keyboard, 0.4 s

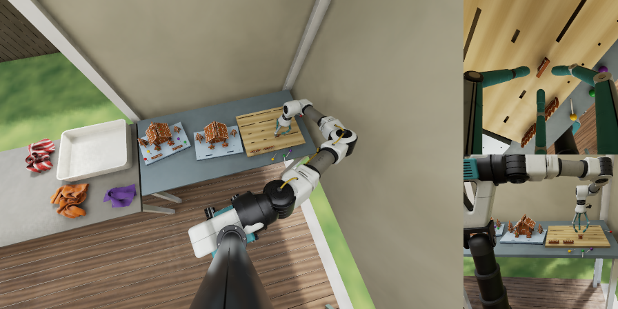R 338 1112 600, 0 100 0, 28 0 -96, 41, tips 0 -27 199, 23 14 200, -23 13 200. Base. Camera 1186, -1 93 36, 100 1 0

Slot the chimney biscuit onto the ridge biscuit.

> d3 f10 e1
